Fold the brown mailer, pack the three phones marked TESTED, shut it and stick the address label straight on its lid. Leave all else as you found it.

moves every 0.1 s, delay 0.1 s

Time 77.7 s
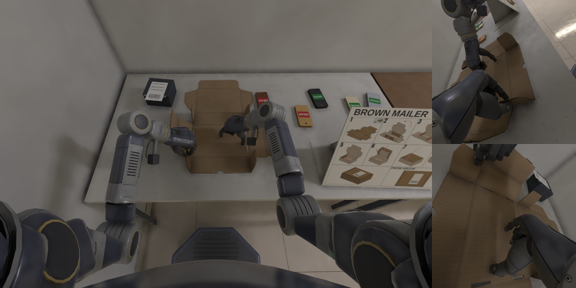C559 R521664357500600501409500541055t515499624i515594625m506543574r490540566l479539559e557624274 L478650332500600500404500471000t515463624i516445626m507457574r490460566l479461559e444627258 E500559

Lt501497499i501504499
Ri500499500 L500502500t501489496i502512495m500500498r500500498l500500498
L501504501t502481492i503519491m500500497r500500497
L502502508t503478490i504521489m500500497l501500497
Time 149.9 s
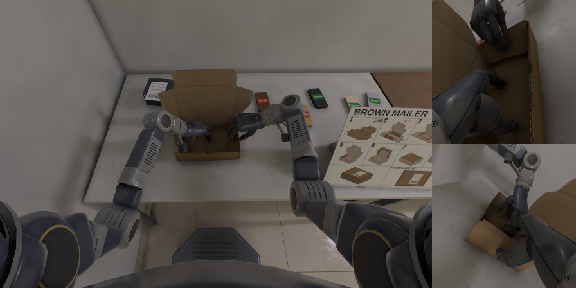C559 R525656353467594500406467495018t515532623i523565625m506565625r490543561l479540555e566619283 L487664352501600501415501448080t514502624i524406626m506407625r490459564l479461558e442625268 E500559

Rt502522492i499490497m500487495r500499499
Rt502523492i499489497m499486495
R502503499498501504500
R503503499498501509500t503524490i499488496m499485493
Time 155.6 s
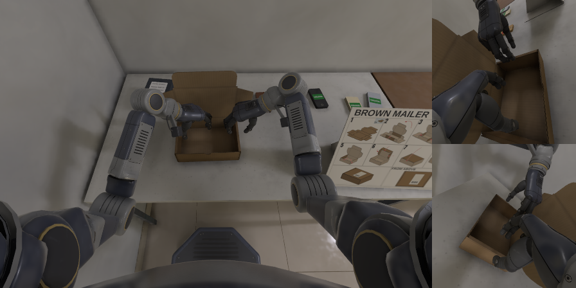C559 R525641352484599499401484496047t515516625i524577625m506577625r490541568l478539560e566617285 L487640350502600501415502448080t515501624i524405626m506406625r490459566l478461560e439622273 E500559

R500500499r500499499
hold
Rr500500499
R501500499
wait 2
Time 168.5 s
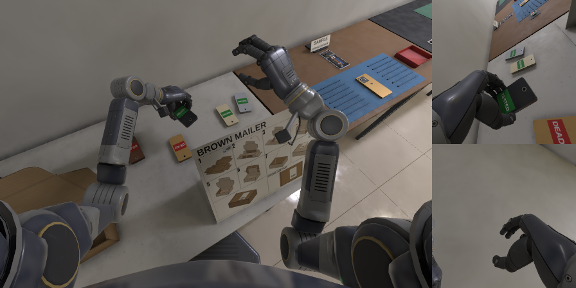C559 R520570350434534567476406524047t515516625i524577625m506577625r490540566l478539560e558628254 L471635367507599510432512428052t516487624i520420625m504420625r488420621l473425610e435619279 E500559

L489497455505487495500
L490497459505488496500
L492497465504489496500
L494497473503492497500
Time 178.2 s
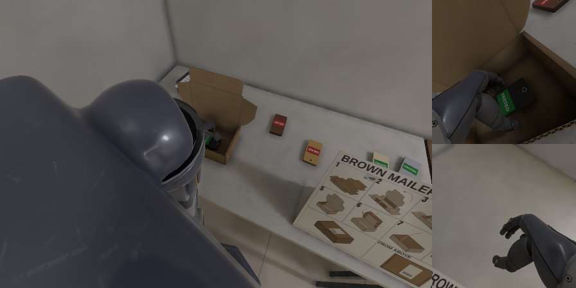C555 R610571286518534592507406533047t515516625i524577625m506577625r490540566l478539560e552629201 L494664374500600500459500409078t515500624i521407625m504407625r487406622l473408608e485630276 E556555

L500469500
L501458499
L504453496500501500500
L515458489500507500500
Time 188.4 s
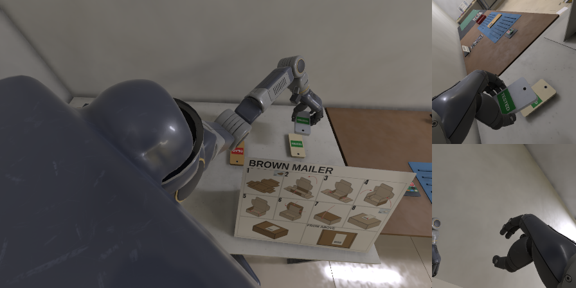C555 R608571285518534592507406534047t515516625i524577625m506577625r490540566l478539560e551629200 L592639378500600500403500525052t516487624i521420625m504420625r487420622l473425609e514600334 E556555

B452489572
B454489570
B457490564
B462492556
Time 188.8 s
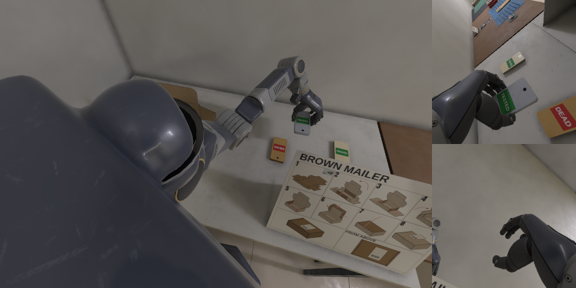C555 R609571286518534592507406534047t515516625i524577625m506577625r490540566l478539560e552629200 L592639378500600500403500525052t515488624i521421625m504420625r487420622l473425609e515600334 E556555

B469494546
B478496534
B488498519
hold
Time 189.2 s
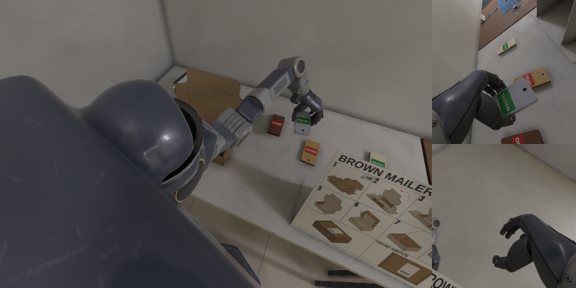C555 R610571286518534592506406533047t515516625i524577625m506577625r490540566l478539560e553629201 L593639379500600500403500525052t514488624i521421625m504420625r487420622l473425609e516600335 E556555

hold
hold
hold
hold
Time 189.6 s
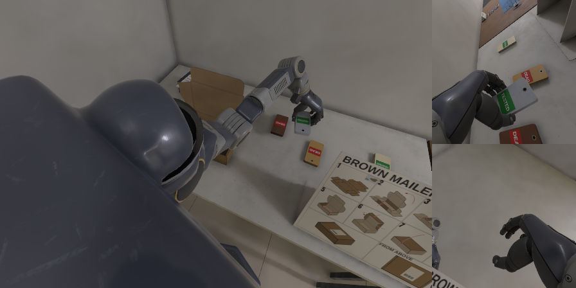C555 R609572286518534592507406534047t515516625i524577625m506577625r490540566l478539560e551629200 L592640378500600500403500525052t514488624i521421625m504420625r487420622l473425609e514600334 E556555

hold
Lt501470494r500504500
hold
hold
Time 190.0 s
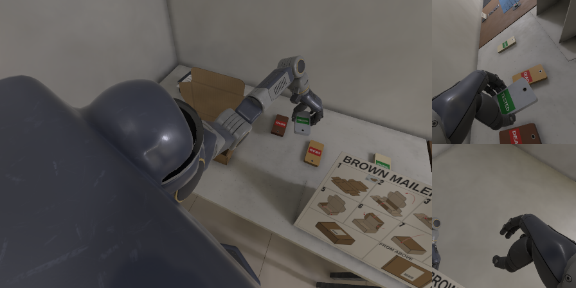C555 R609571286518534592507406533047t515516625i524577625m506577625r490540566l478539560e551629201 L592639378500600500403500525052t514488624i521421625m504420625r487420622l473425609e515600335 E556555

hold
L487498489500495500500
L474498479500490500500
L465499472500486500500
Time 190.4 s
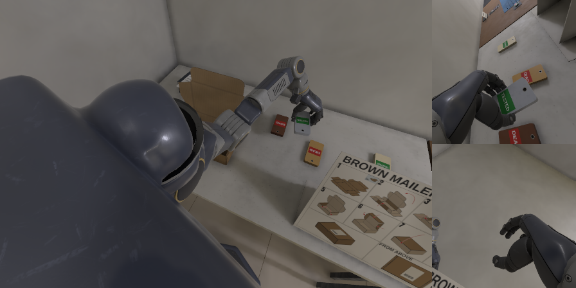C555 R609572286518534592507406533047t515516625i524577625m506577625r490540566l478539560e551629200 L590639377500600500403500522052t514488624i521421625m504420625r487420622l473425609e512603333 E556555

L461498468500483500500
L459498466500482500500t502470493i499517497
L459498466500482500500
L460498467500482501500
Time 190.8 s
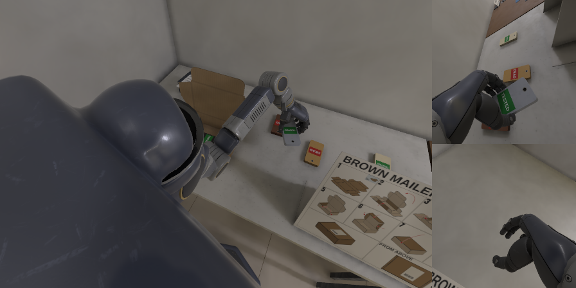C555 R609571286518534592507406533047t515516625i524577625m506577625r490540566l478539560e551629201 L574639364501600500400501498052t515488624i521421625m504420625r487420622l473425609e498620317 E556555

L459498468500482501500
L458498469499482500500
L456499472499482501500
L454499484500482501500
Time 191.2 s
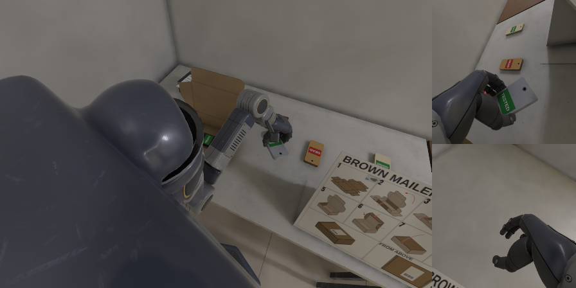C555 R609572286518534592507406533047t515516625i524577625m506577625r490540566l478539560e551629201 L556638350501600500404501470052t515487624i521420625m504420625r487420622l473425609e488629296 E556555

L451499498500482501500
L452500512500483501500
L454501523500483501500
L455501528500482500500
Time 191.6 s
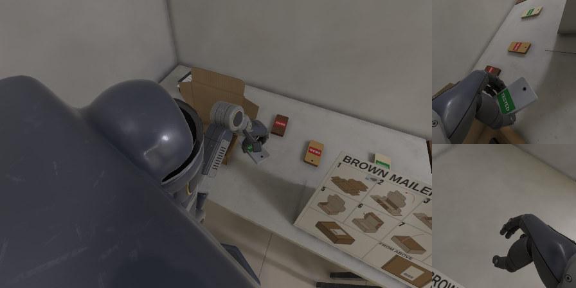C555 R609571286518534592507406533047t515516625i524577625m506577625r490540566l478539560e552629201 L536638348500600500416500446052t515487624i521420625m504420625r487420622l473425609e483630280 E556555

L456500528500482500500
L456499528500482501500
L456499528500482501500
L458500526500483500500
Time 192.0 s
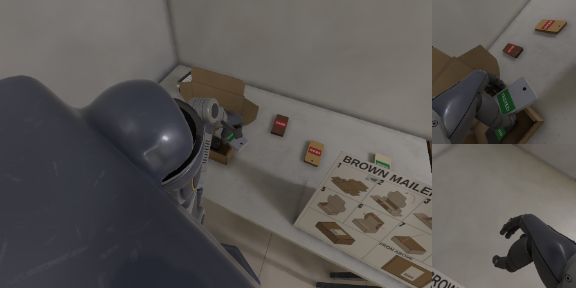C555 R609572286518534592507406533047t515516625i524577625m506577625r490540566l478539560e552629201 L516639360500600500434500425052t515487624i521420625m504420625r487420622l473425609e484630280 E556555

L461500524500484500500
L468499520501486500500
L475499515501490501500
L486499508500494501500
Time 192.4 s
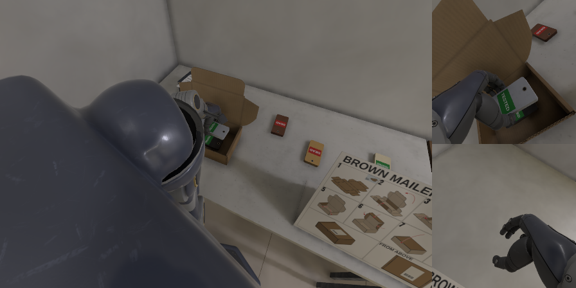C555 R609572286518534592507406533047t515516625i524577625m506577625r490540566l478539560e552629201 L499639371501600500454500411052t515487624i521420625m504420625r487420622l473425609e485630285 E556555

hold
hold
hold
hold
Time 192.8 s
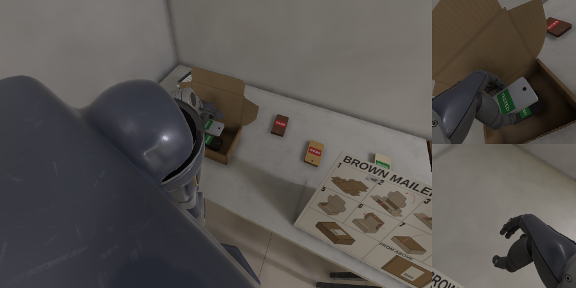C555 R609572286518534592507406533047t515516625i524577625m506577625r490540566l478539560e552629201 L496639374500600500459500409052t515487624i521420625m504420625r487420622l473425609e485630287 E556555

hold
L500514498
L500530498
L500538498
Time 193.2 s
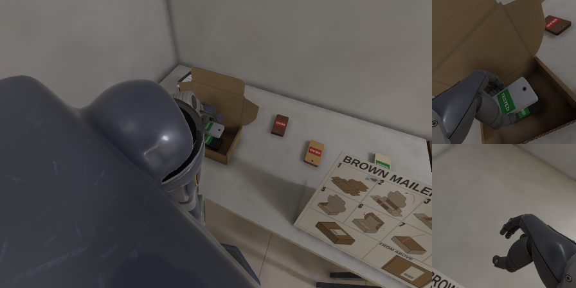C555 R609572286518534592507406533047t515516625i524577625m506577625r490540566l478539560e552629201 L496644373500600500459500409052t515487624i521420625m504420625r487420622l473425609e485630285 E556555

L500538499
L499532499
L499522499
L499511499
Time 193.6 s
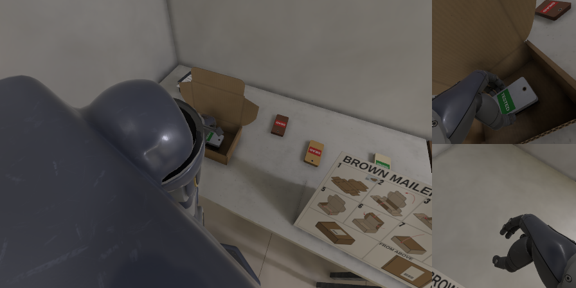C555 R609572286518534592507406533047t515516625i524577625m506577625r490540566l478539560e552629201 L496659373500600500459499409052t515487624i521420625m504420625r487420622l473425609e485630278 E556555

hold
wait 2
L500499499t500484498i500509499m500505499r500502500
Lt501500500i500501500m500501500r500501500
Lt500501500i500498500m500498500r500498500l500498500
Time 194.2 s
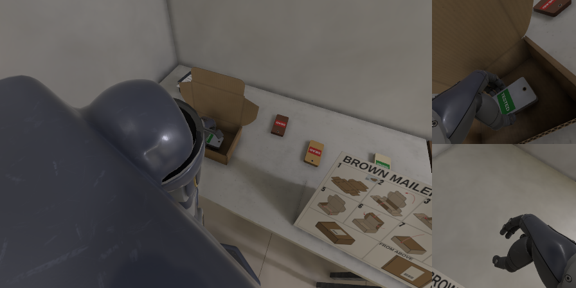C555 R610572286518534592507406533047t515516625i524577625m506577625r490540566l478539560e552629201 L496661373500600500459500409053t515488624i521420625m504420625r487420622l473425609e485630277 E556555

Lt500502500i500497500m500497500r500497500l500497500
Lt500502500i500496500m500496500r500495500l500495500
Lt500507500i500493500m500493500r500492500l500489500
Lt500511500i500489500m500489500r500489500l500483498
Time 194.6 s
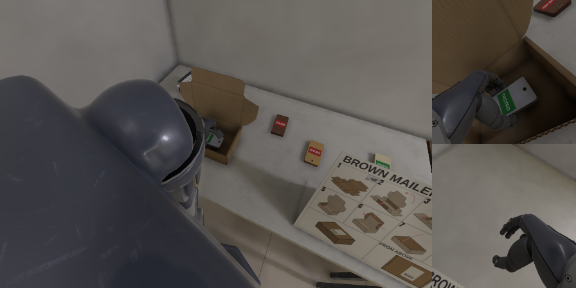C555 R609572286518534592507406533047t515516625i524577625m506577625r490540566l478539560e552629201 L496661373500600500459500409060t516491624i521416625m504416625r487416622l472421609e485630277 E556555

Lt500508500i500492500
Lm500495500
Li500499500
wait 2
Lt500499500
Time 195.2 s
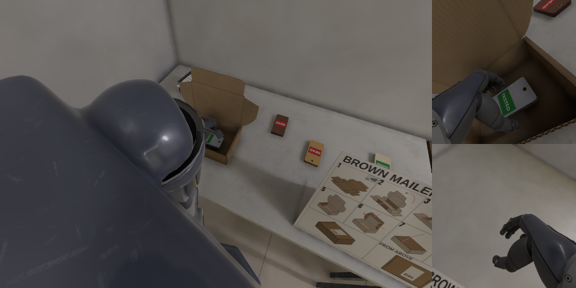C555 R610572286518534592507406533047t515516625i524577625m506577625r490540566l478539560e552629201 L496661373500600500459500409079t515501624i521407625m504407625r487406622l472405607e485630277 E556555

hold
L499491499
L499477499
L502464498500501500500
L506456495500502500500
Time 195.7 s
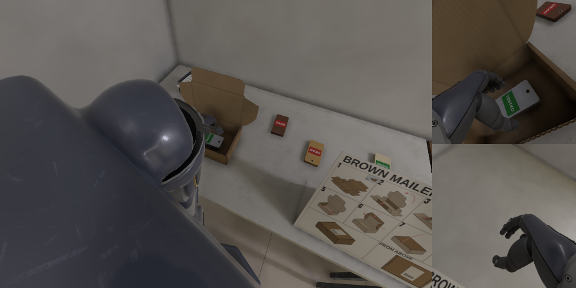C555 R610572286518534592507406533047t515516625i524577625m506577625r490540566l478539560e552629201 L496654373500600500459500409078t516500624i521407625m504407625r487406622l472405607e485630278 E556555

L514460489500505500500
L526471480500510500500
L535483474500513500500
L539493471500513499500
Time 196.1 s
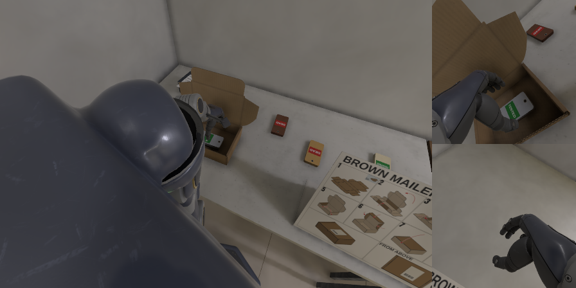C555 R610572286518534592507406533047t515516625i524577625m506577625r490540566l478539560e552629201 L505639367499600501449500414078t516500624i521407625m504407625r487406622l472405607e485630282 E556555

L541499470499513499500
L541500470499513500500
L541500470500514500500
L541500471500514499500
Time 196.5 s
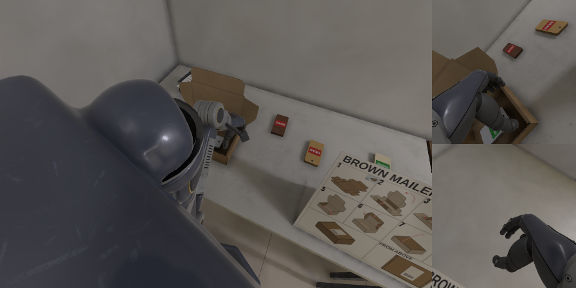C555 R609572286518534592507406533047t515516625i524577625m506577625r490540566l478539560e552629201 L523638354499600500433500426078t516500624i521407625m504407625r487406622l472405607e483630277 E556555

L541499473500513499500
L543499476500513500500
L545500485500513500500
L546500500500513499500
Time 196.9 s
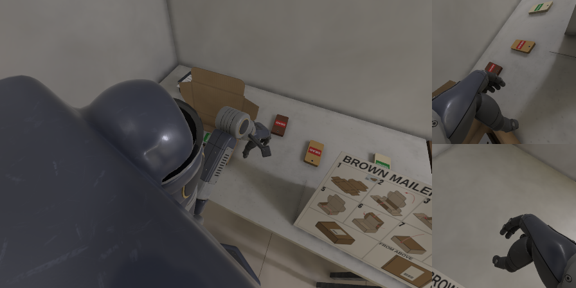C555 R609571286518534592507406533047t515516625i524577625m506577625r490540566l478539560e552629201 L542638344499600500419500441078t516500624i521407625m504407625r487406622l472405607e482630278 E556555

L545500514500514499500e516498545
L543500523500514500500
L540500528500513500500
L540499529500513499500
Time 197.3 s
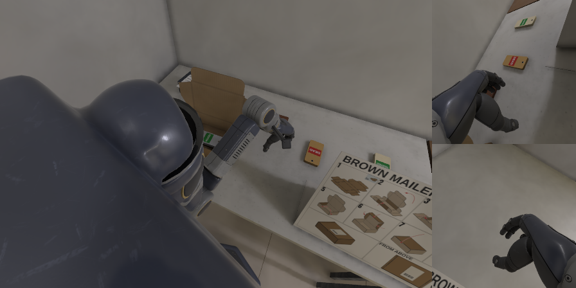C555 R609572286518534592507406533047t515516625i524577625m506577625r490540566l478539560e552629201 L562639350499600500409499459078t516500624i521407625m504407625r487406622l472405607e488629296 E556555

L540499530500513499500
L540500529500513499500
L539500529500513498500
L537499528500512498500
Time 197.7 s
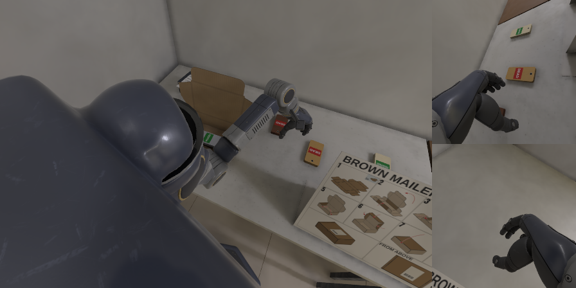C555 R609572286518534592507406533047t515516625i524577625m506577625r490540566l478539560e551629201 L580639363499600500402499479078t516500624i521407625m504407625r487406622l472405607e499621315 E556555

L532499525501511499500
L526499519501509499500
L517499512501505499500
L506499505500502499500
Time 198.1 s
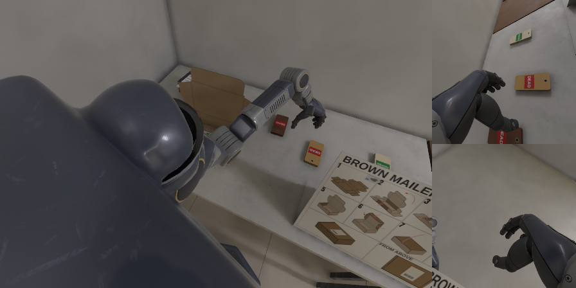C555 R609572286518534592507406533047t515516625i524577625m506577625r490540566l478539560e551629200 L593639373499600500400499494078t516500624i521407625m504407625r487406622l472405607e509610327 E556555

L500499501
hold
hold
B501501497
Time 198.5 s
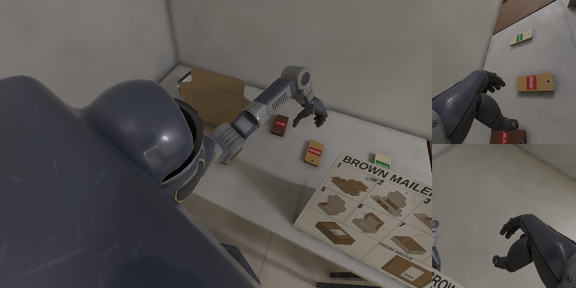C555 R609571286518534592507406533047t515516625i524577625m506577625r490540566l478539560e551629201 L594639374500600500400500495078t516500624i521407625m504407625r487406622l472405607e511608328 E556555

B505505487
L500499499 B511511472
B517516458
L500501502500500500500 B521519448
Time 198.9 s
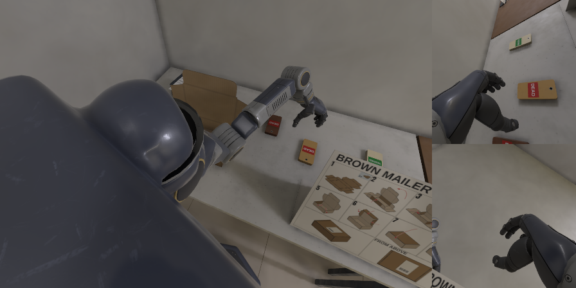C555 R610571286518534592507406533047t515516625i524577625m506577625r490540566l478539560e552630202 L595639374500600500400500495078t516500624i521407625m504407625r487406622l472405607e510608328 E556555

L500501501 B525522439
B528525432
B529526428
B528525429
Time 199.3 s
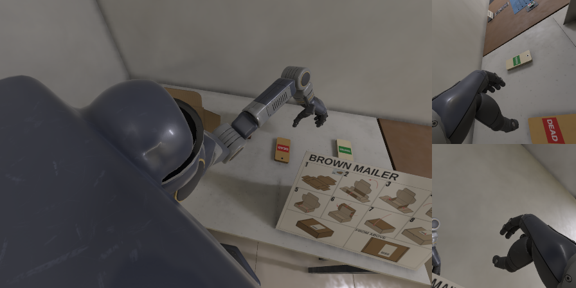C555 R609571286518534592507406533047t515516625i524577625m506577625r490540566l478539560e552629200 L595639374500600500400500495078t516500624i521407625m504407625r487406622l472405607e508608327 E556555

B527524432
B525523437
B522520445
B517516457
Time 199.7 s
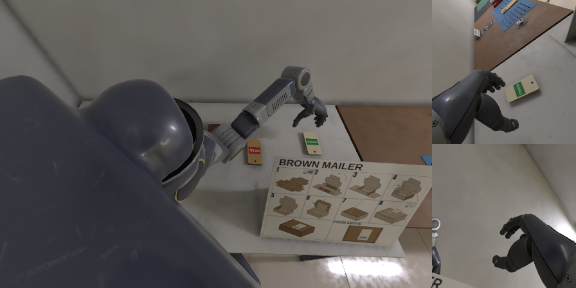C555 R609572286518534592507406534047t515516625i524577625m506577625r490540566l478539560e551629200 L594639373500600500400500495078t516500624i521407625m504407625r487406622l472405607e508608326 E556555

L499498498 B512511470
B506506484
hold
hold
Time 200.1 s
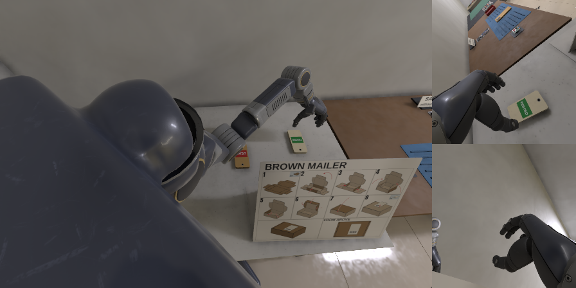C555 R609572286518534592507406534047t515516625i524577625m506577625r490540566l478539560e551629200 L594639373500600500400500495078t516500624i521407625m504407625r487406622l472405607e510609327 E556555

hold
hold
hold
hold
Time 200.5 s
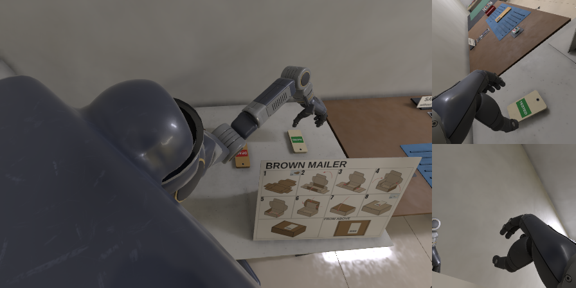C555 R609571286518534592507406533047t515516625i524577625m506577625r490540566l478539560e551629201 L594639374500600500400500495078t516500624i521407625m504407625r487406622l472405607e511609328 E556555

hold
hold
hold
hold
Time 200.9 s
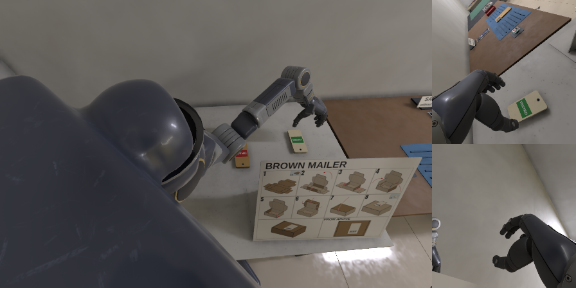C555 R609571286518534592507406533047t515516625i524577625m506577625r490540566l478539560e551629201 L594639374500600500400500495078t516500624i521407625m504407625r487406622l472405607e511609328 E556555

L500511499
L500524499
L499534498500501500500
L498537498
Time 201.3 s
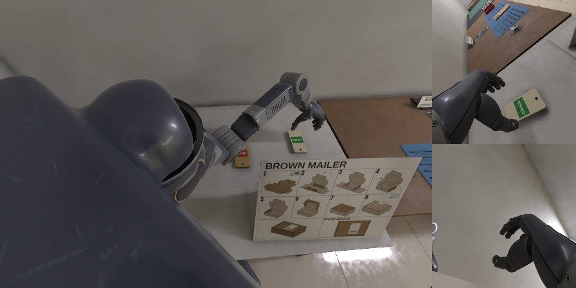C555 R609572286518534592507406533047t515516625i524577625m506577625r490540566l478539560e551629201 L594646374500600500400500495078t516500624i521407625m504407625r487406622l472405607e510609327 E556555

L499535499
L499531499
L499525499
L499518499
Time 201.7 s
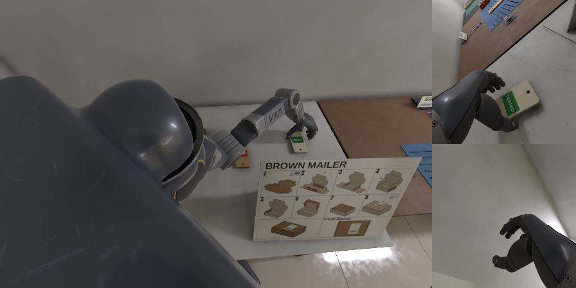C555 R609571286518534592507406533047t515516625i524577625m506577625r490540566l478539560e551629201 L594662373500600500400500496078t516500624i521407625m504407625r487406622l472405607e510612325 E556555

L500509499
hold
hold
hold
R508499486500504500500 Lt499495500i500504500m500504500r501503500l500509502
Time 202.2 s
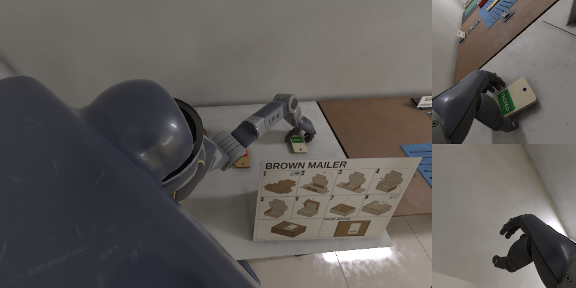C555 R609571286518534592507406533047t515516625i524577625m506577625r490540566l478539560e551629201 L594665373500600500400500496078t516500624i521407625m504407625r487406622l472405607e511612324 E556555

R516499472500509500500 Lt499487500i500512500m500512500r501511500l500518502
R522500463500512500500 Lt500487500i500512500m500512500r500511500
R525500458500513500500 Lt500488500i500511500m500512500r500511500l500512500
R526499456500513500500 Lt500494500i500512500m500512500r500512500l500512500
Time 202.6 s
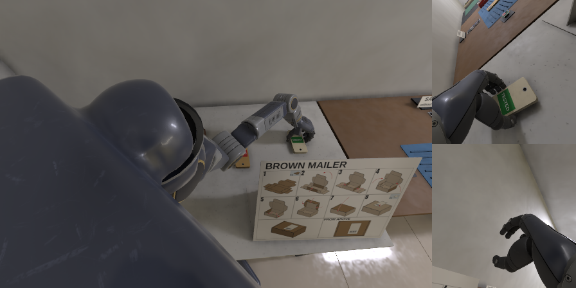C555 R616572276528534590511406533047t515516625i524577625m506577625r490540566l478539560e548630199 L594665373500600500400500496058t515490624i521417625m504416625r488415622l472421609e510612324 E556555

R527500457500514500500 Lt500496500i500502500m500501500r500505500l500497500
R527500457500514500500 Lt501483498i500505499m500501499r500501499l500494500
R526499457500514500500 Lt501469495i500508498m500501498r500501499
R526499459500513500500 Lt501469494i500512498m500505498r500503499
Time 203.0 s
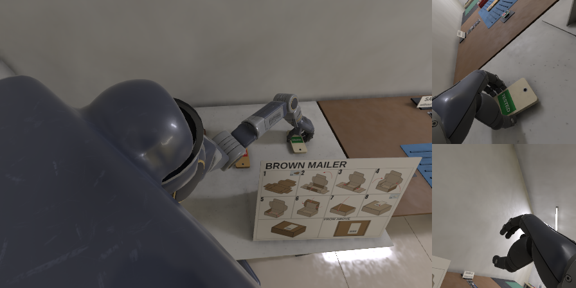C555 R629572257546534582517406530047t515516625i524577625m506577625r490540566l478539560e547630198 L594665374500600500400500496054t515490624i521420626m504420626r487421622l472423609e511612324 E556555

R525500462500513500500 L499496499t501470493i500517497m500510498l500501500
R520500468500511500500 L499483499i500519497m500511498r501504500l500503500
R514499475500508499500 L500468500t500471494
R507499485500505499500 L501456500i499518498l500501500
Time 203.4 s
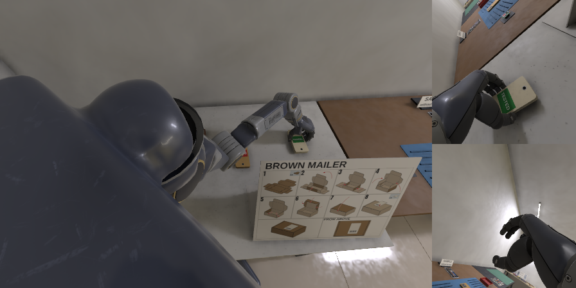C555 R640572240560534572523406526047t515516625i524577625m506577625r490540566l478539560e548630199 L594663373500600500400500496052t516486624i521419625m504419625r487419622l472423609e510612324 E556555

R502500495500502500500 L502450500500501500500
L507448502500503500500
L515450505500504500500
L524455507500505500500
